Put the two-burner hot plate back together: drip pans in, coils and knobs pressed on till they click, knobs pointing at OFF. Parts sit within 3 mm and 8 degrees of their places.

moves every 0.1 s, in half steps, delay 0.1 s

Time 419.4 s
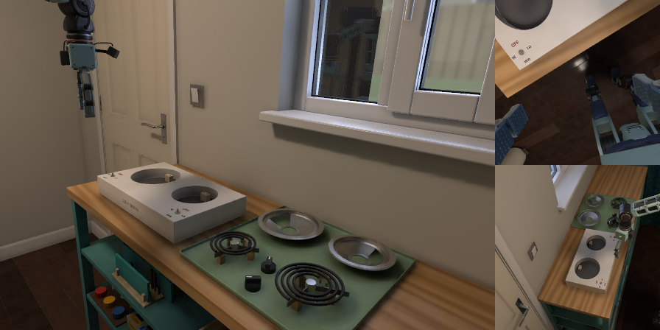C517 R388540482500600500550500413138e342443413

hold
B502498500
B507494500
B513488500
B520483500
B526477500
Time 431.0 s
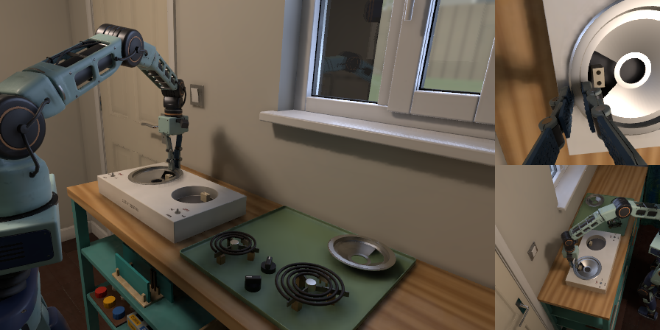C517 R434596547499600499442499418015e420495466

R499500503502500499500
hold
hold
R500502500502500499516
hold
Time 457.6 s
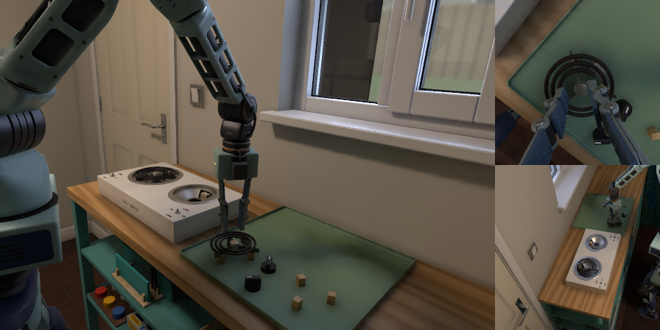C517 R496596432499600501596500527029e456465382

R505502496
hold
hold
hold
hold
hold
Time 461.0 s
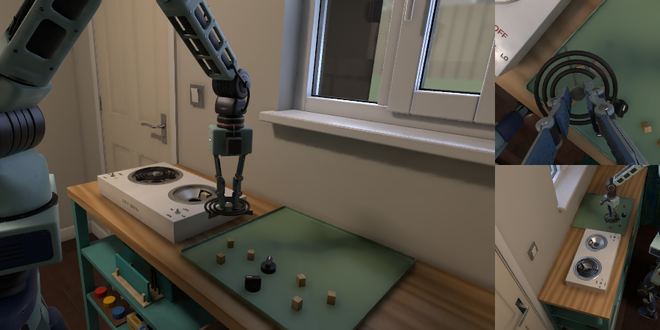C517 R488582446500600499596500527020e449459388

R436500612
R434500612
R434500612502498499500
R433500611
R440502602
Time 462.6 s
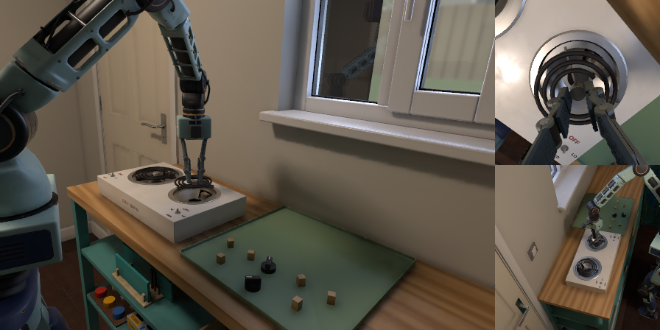C517 R462586490500600500596500527020e450467418

R503518501
R503516501
R500514500
R498514501
R498516501
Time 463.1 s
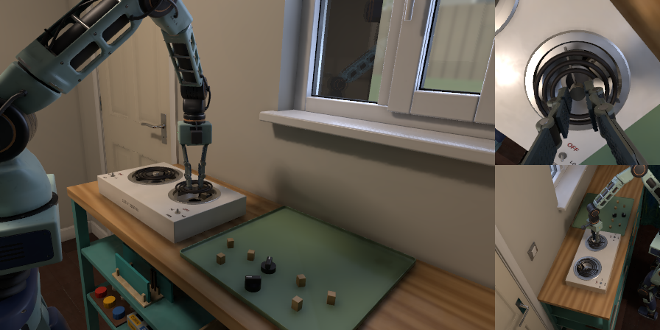C517 R462591490500600500596500527020e452470420

R500516500
R502516499
R500518500
R500520500
R500526500
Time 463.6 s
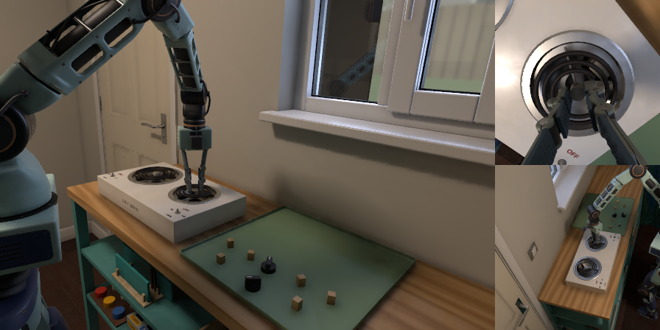C517 R462594490500600500596500528020e453471421

R500532500
R500534500
R500534500501500502500
R500532500
hold
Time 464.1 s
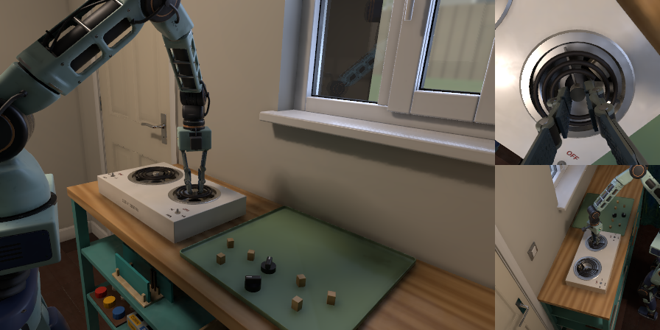C517 R462595490501600500596499528021e453471422

hold
R500520500
R500510500500500500500
R500500500
R500492500
hold
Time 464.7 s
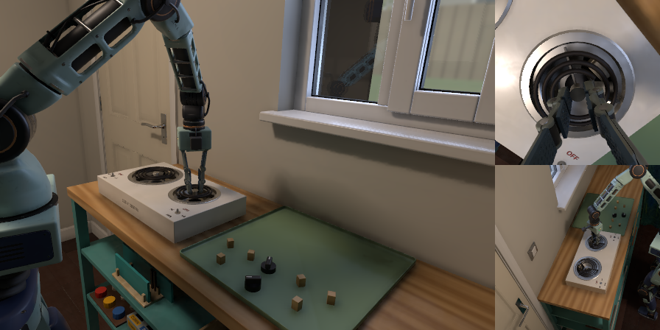C517 R462595490501600500596499528020e452471421

hold
R500492500500500500510
R500492500500500500508
hold
hold
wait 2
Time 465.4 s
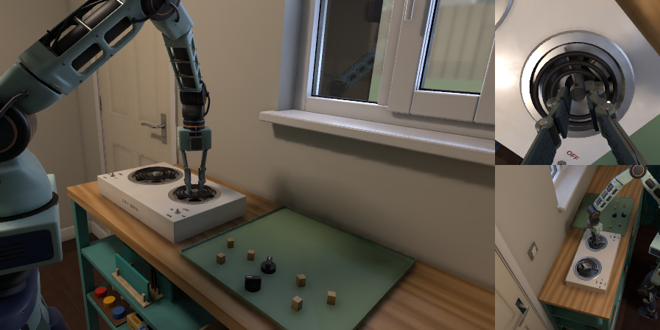C517 R462594490501600501596499528026e452470421

hold
hold
hold
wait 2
R500486500
R503472497
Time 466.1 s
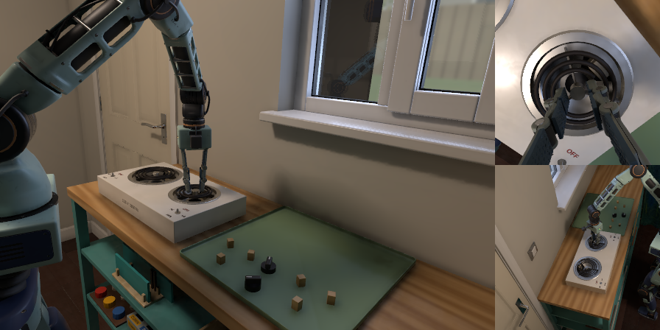C517 R462594490500600500596499528029e452470420

R517474477500504500500
R535486454500510500500
R556494429500514500500
R568498410501518502497e512486437
R575500401501520502500e514490431
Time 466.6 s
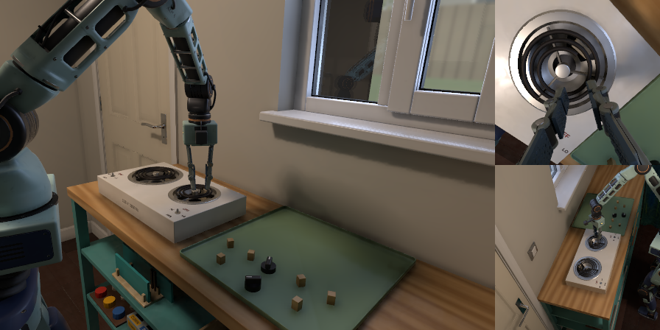C517 R469589481501600500598499522029e451466413

R575502401500520500500e510494439
R575508401498520501500
R572512405498518501500
R574520404498520501500
R574524404500520500500
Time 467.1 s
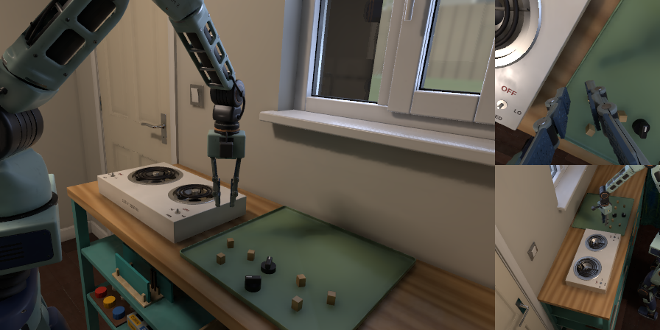C517 R492591451500600501600500501026e455465393

R574526404499520498500
R574526402497520499500
R568524410498518501500e525526455
R561522421500516500500e523526458
R545516442499510498500e513518472
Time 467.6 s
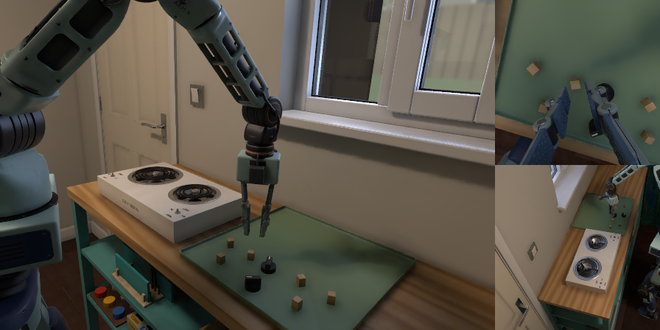C517 R511598425499600500599501483026e462471380

R528510465499506498500
R512504485
hold
hold
hold
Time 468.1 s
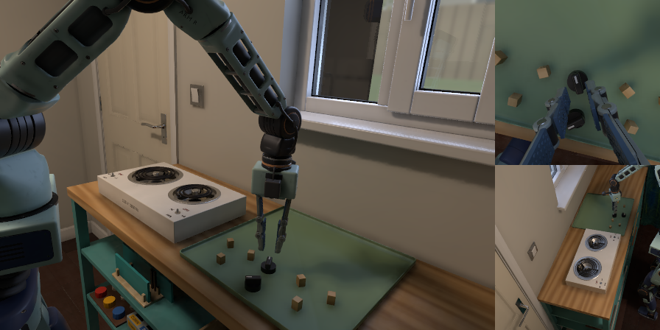C517 R517599418499600501598501479026e463473378

R500508500
R500518500
R501522502
R501520502
R502524499
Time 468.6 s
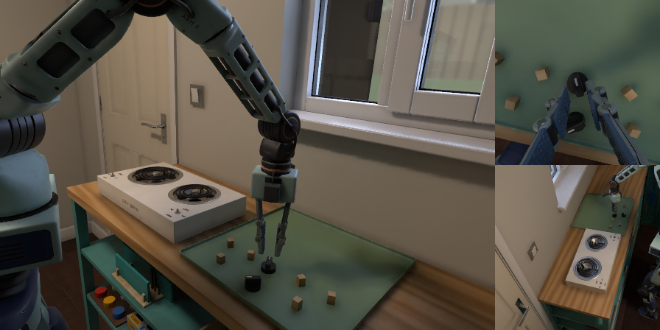C517 R517602419500600500598500479026e464474379

R502526499
R500524500
R498520501
R500514500
R500508500
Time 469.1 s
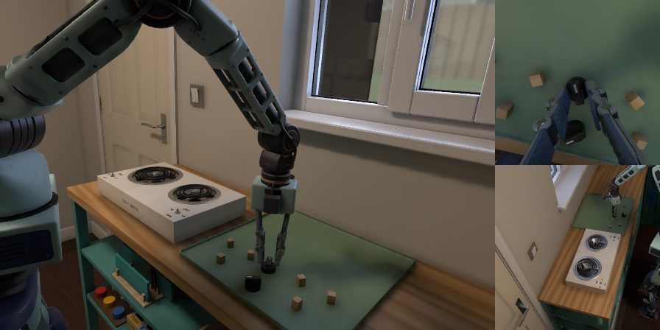C517 R517609419500600500598500479026e467478380

hold
R500500500
R500500500499500498474
hold
hold
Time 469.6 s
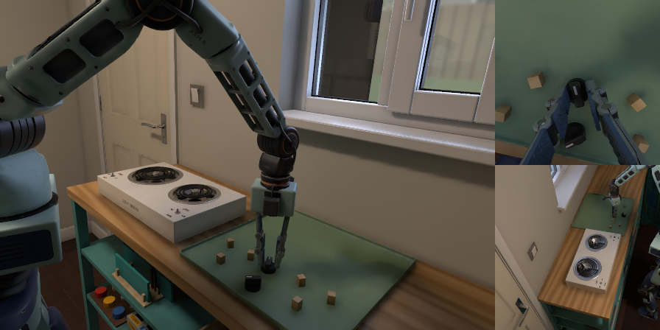C517 R517610419500600500598500479019e467478380

hold
hold
hold
hold
hold
